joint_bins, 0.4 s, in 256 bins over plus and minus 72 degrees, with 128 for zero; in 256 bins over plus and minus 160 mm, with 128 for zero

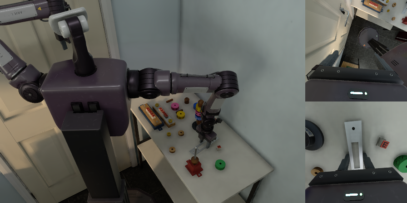R joints 28 88 -93 94 -25 -6 -34, 209 -507 14, 0 0 -100, -80 -61 0, 41. L joints -9 146 58 122 -76 64 122, 323 139 585, 0 0 -100, -70 -71 0, 110. Torso joints 904. Base. Camera -707 -281 1227, 72 4 -69, 1 -100 -5

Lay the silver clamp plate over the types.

130 136 130 137 124 127 129 72 128 128 128 128 128 128 128 255 128 128 128 128
